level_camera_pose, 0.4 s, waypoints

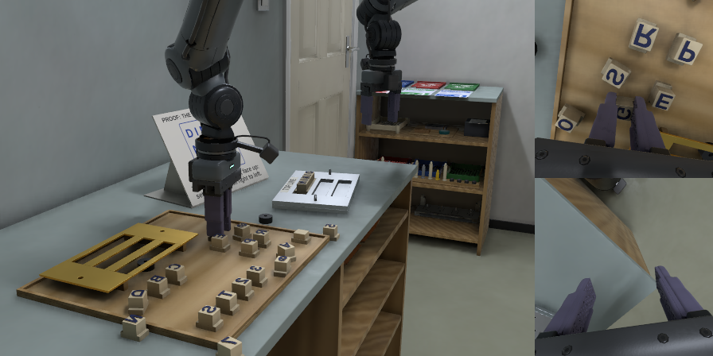R 287 269 1472, 0 100 0, 87 0 48, 74. L -84 352 922, -1 100 0, -31 0 -95, 20. Base. Camera 382, 0 28 96, 100 1 0
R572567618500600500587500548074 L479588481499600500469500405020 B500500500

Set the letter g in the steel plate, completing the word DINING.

L479585481499600500468500405013
